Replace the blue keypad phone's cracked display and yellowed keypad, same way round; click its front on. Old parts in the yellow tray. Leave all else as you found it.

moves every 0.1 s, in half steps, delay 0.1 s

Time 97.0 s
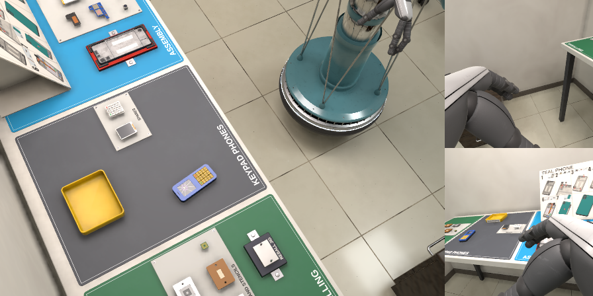C562 R517742517532558425412490454096t515488623i521606624m504606625e569743614 L615746465455583466443503582096t515512623i521394624m504394625e679751514

hold
B502501500
B507503501
B515505502
B523507503
B530510504
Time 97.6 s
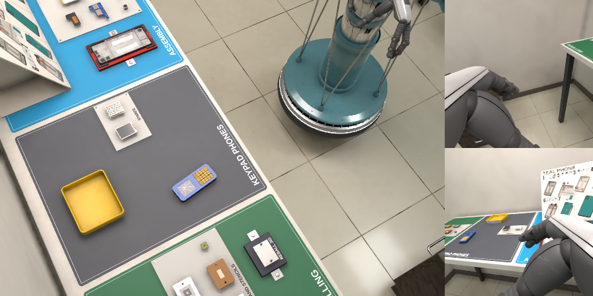C562 R514742511532558425412489454096t515488623i521606624m504606625e565743608 L612746460455583466443503582096t515512623i521394624m504394625e676751509

B536513505
B542515506
B547517506
B552518507
B556519508
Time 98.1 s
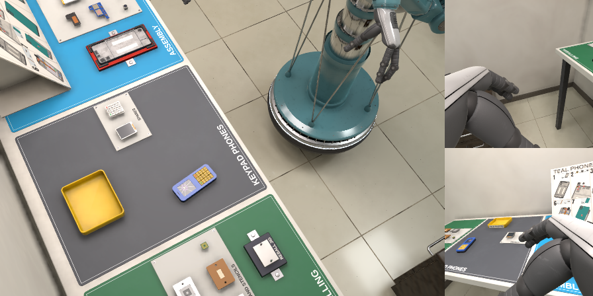C562 R501742486534558426413489452096t515488623i521606624m504606625e551743584 L601746437456583465441503581096t515512623i521394624m504394625e663751488

B560521508
B562522508
B564523509
B565523509
B565523509
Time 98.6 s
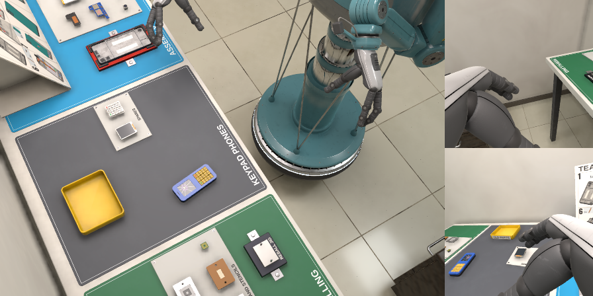C562 R484742450536558427415490449096t515488623i521606624m504606625e530743550 L585746404457583463438503579096t515512623i521394624m504394625e646751457

B564523509
B563522508
B561521508
B558520508
B554519507
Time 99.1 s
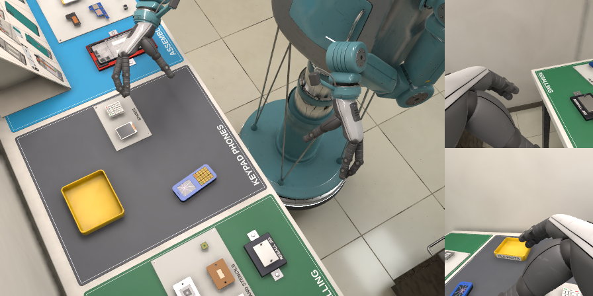C562 R468742413539558428416490446096t515488623i521606624m504606625e511743515 L570746371459583462436503577096t515512623i521394624m504394625e630751426

B549518507
B544516506
B538513505
B532511504
B525509503
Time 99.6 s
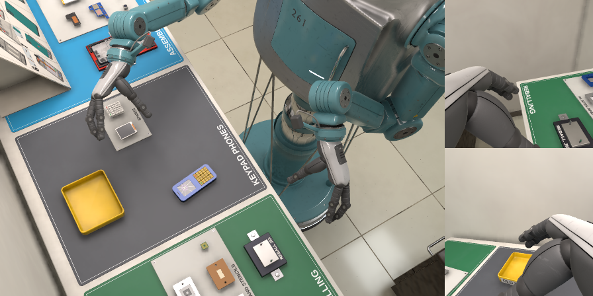C562 R458742388540558429417490444096t515488623i521606624m504606625e499743491 L561746348460583461434503575096t515512623i521394624m504394625e620751404

B518506503
B510503502
hold
hold
hold
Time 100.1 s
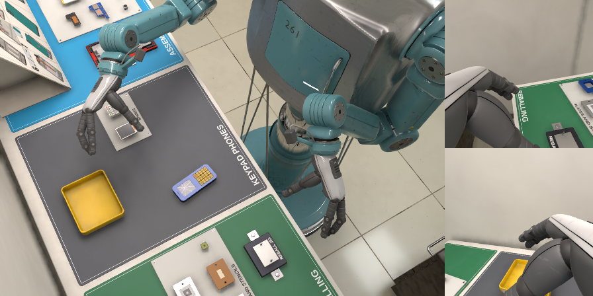C562 R456742383541558429418490444096t515488623i521606624m504606625e496743486 L560746344460583461434503575096t515512623i521394624m504394625e618751400

hold
hold
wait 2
Rt507504501i500503499m500501500
Rt537527501i501509496m500509499
Rt558557487i503525486m500522495
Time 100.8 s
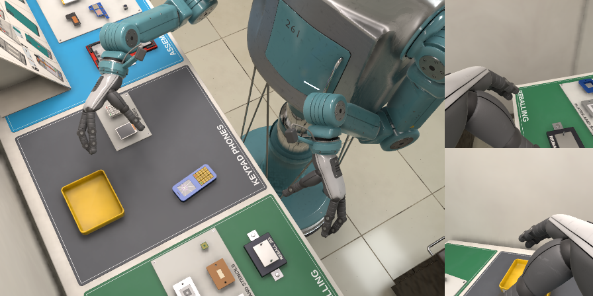C562 R456742383541558429418490444096t520490624i521607624m504607625e496743486 L560746344460583461434503575096t515512623i521394624m504394625e618751400

Rt550582467i505530479m500539482
Rt511588453i504528478m500535479
Rt486562463i503516484m500522484
Rt479532481i501505495
Rt488510495i499498502m501500500
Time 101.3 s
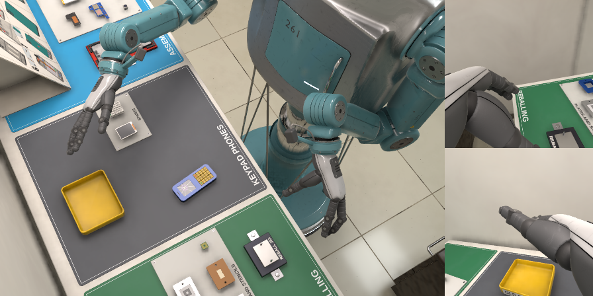C562 R456742383541558429418490444035t567596579i526640601m504651604e496743486 L560746344460583461434503575096t515512623i521394624m504394625e618751400

Rt495495505i493476518m500472518
Rt492480511i491443526m500426517
Rt482465511i493422518m501401481
Rt471456501i497440505m502424454
Rt472465495m502466455
